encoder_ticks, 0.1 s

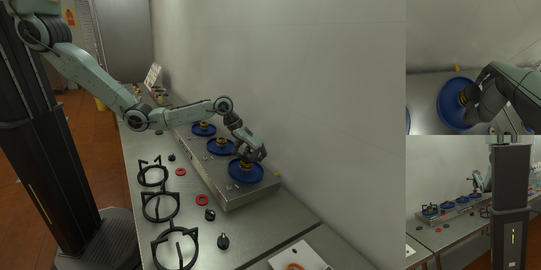R joints -2 40 69 -11 -74 18, 828 6 143, 0 0 -100, 96 -27 0, 30, tips 21 22 132, 22 90 132, 8 54 76, -13 51 68. Torso joints 720. Base. Camera 689 -643 603, -8 87 -48, 99 11 4
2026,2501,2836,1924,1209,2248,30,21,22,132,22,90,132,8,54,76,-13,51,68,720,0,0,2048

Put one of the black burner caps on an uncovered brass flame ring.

2028,2499,2826,1924,1221,2249,15,22,37,129,23,76,129,8,53,77,-13,51,68,720,0,0,2048
